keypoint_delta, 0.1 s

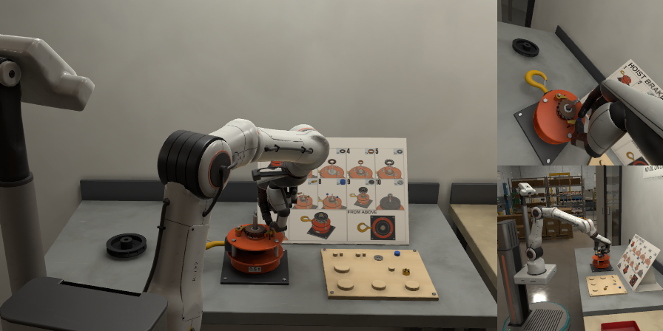R 58 712 1412, 0 100 0, -36 0 93, 0, tips 24 51 155, 26 80 156, 9 62 94, -15 60 84, -31 58 76. Base. Camera 1648, 0 36 93, 100 0 0

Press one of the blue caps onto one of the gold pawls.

R500505500t500504498i500497498m500501499r500500500l501500499 B500500500
